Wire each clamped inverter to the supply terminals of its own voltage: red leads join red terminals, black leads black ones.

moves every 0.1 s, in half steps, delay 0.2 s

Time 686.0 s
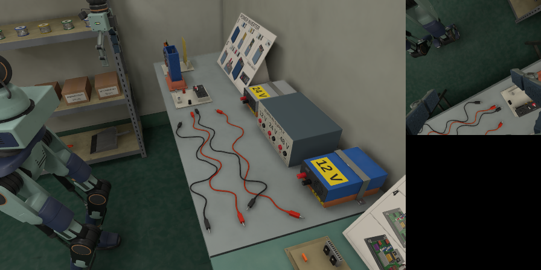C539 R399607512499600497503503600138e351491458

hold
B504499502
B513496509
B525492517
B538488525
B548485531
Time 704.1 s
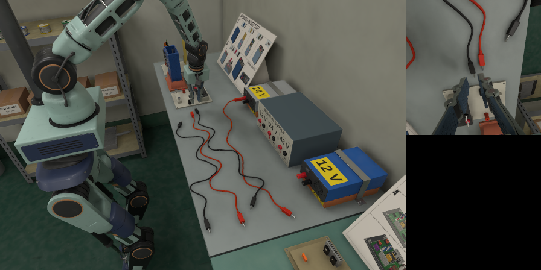C539 R479664521490597524407500463022e461528455

hold
R503520500500500500497e504512512
R503540500
R503548500
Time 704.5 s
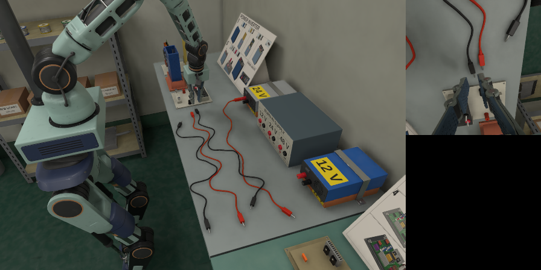C539 R479664521491597524407500463022e461528455

R503544500
R500526500
R500510500
hold
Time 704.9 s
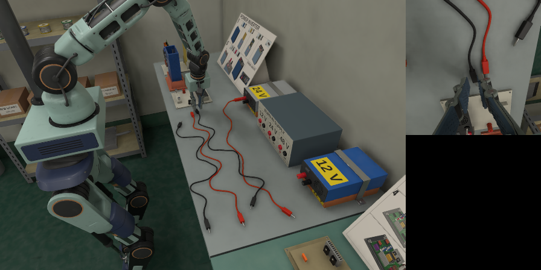C539 R480674521490597524407500463019e464534458

hold
R500504500
R498510501
R498512501
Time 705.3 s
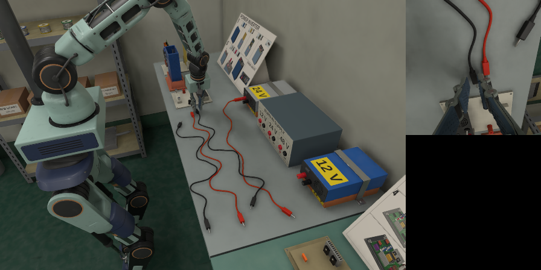C539 R480674521491597524407500463019e464535458

R500512500
R500512500
R500512500
hold
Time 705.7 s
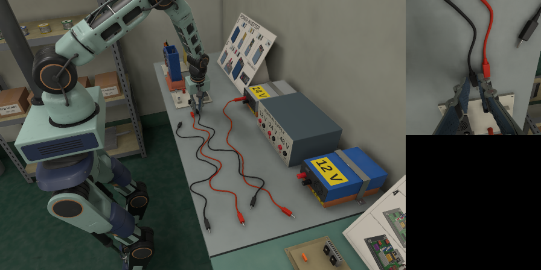C539 R480677521491597524407500463019e465537459

R502502499
hold
hold
R498500501500500500481
hold
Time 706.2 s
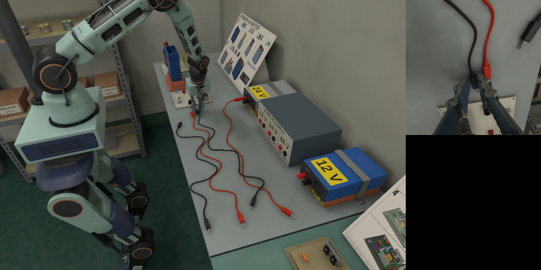C539 R480678521491597524407500463019e465538459

R500500500
hold
hold
hold
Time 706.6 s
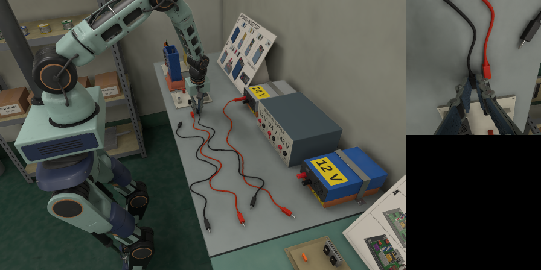C539 R480678521491597524407500463013e465538460

hold
R503492500
R503482500
R504470499500504500500
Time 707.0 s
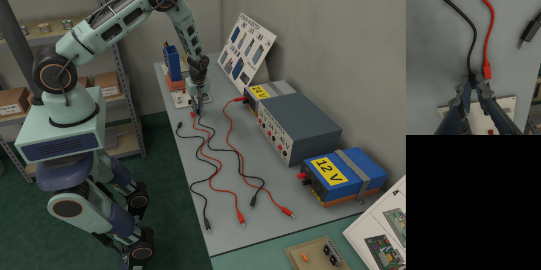C539 R480678521491597524407500463012e465538459

R509458499500510500500
R513448498498520501500
R518444497498530501500
R520456498500534500500
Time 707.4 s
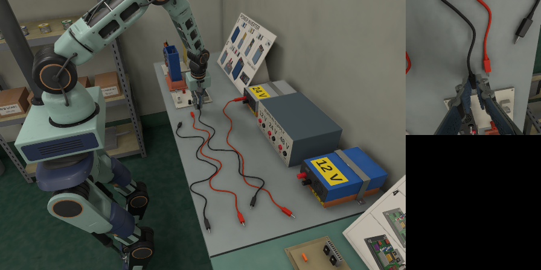C539 R482670521492597525405500469012e463533458

R523470498500538500500
R525482497500540500500
R528488498500538500500
R529492496499538498500
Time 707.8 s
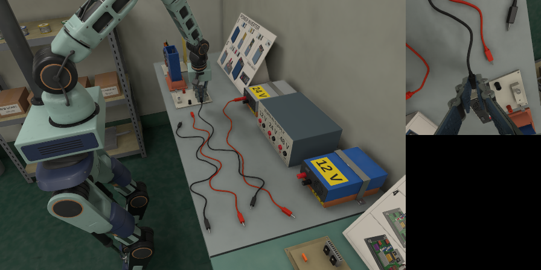C539 R486662520499597526400500495012e458525458

R529496496499538498500
R531498495500538500500
R532500497500538500500
R530502498499538498500
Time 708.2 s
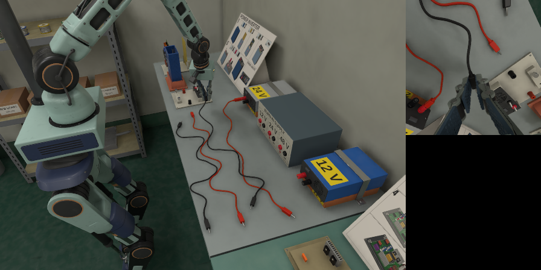C539 R492660520506597525403500525012e454523461

R530500498499540498500
R532500497502538499500
R531502495502538499500
R531502495499538498500
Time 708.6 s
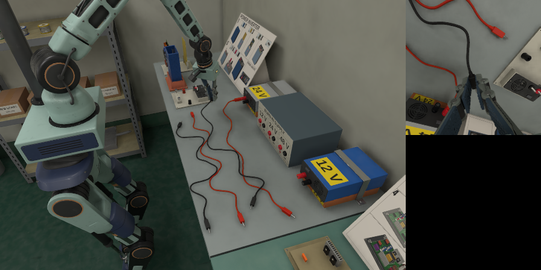C539 R499660519513597522415500552012e451523467

R530502498499538498500
R530502498500538500500
R532504500500538500500
R530506501500538500500
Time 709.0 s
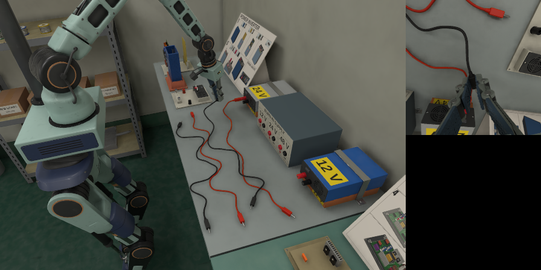C539 R506661519519597517433500574012e448525473

R528510502499538498500
R528512502499536498500
R530514504499534498500
R530516504500526500500
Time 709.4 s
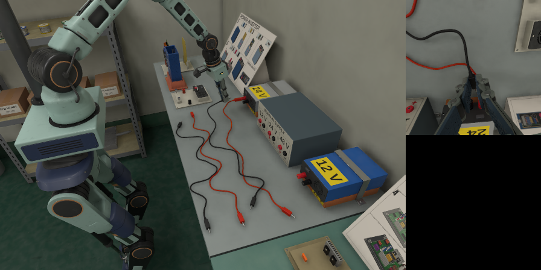C539 R513663519523597511457500590012e445530480

R523516505502516499500
R514510502502508499500
R504504499
hold
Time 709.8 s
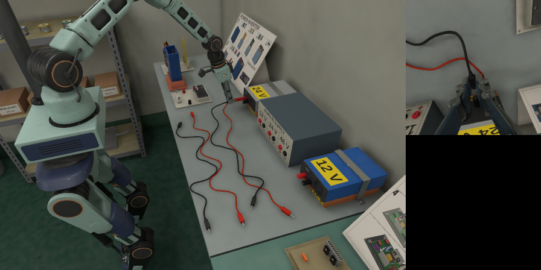C539 R518666520525597507473500596012e444537486

hold
R512506499
R522512497
R527514496
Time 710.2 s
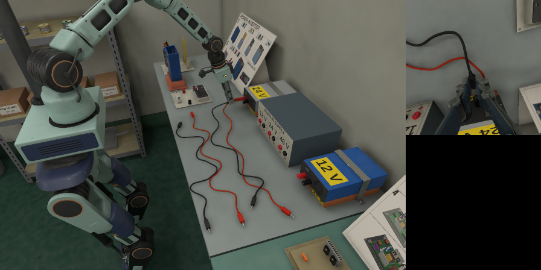C539 R519666520525597507474500596012e444538486

R523508498500502500500
R518504502
R514502502
R512500504
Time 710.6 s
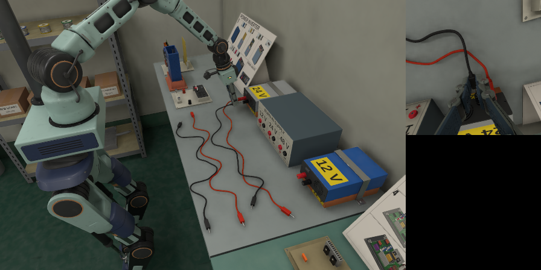C539 R524669519525597506475500597012e448542485

R512500504
hold
hold
hold
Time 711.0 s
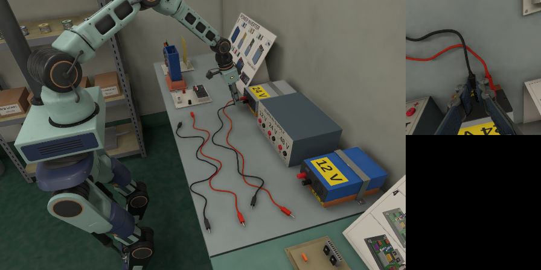C539 R526669520525597506475500597012e449544485

R512500504500500497500
R521502505
R525502507502498496500
R526502509
R531502510503500493500
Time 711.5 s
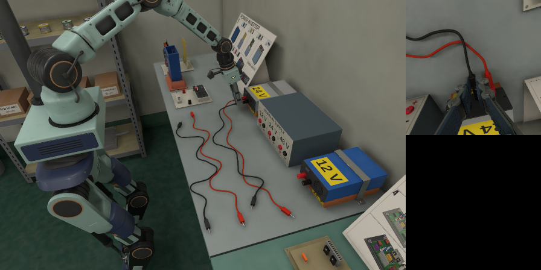C539 R528669520525597506475500597012e450546485

R531504510501500492500
R534504510502500489500
R533504508504500488500
R525504507503498490500
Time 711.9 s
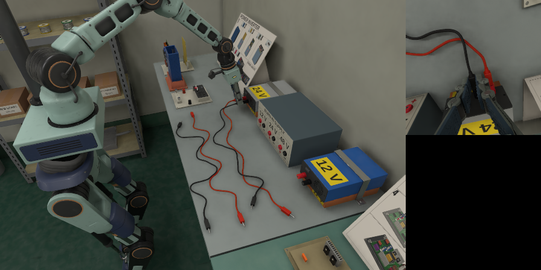C539 R529669520526596506475501597012e450547485

R515502504502500496500
R507500503502500499500
R497500500500500503500
R497500500500500503500
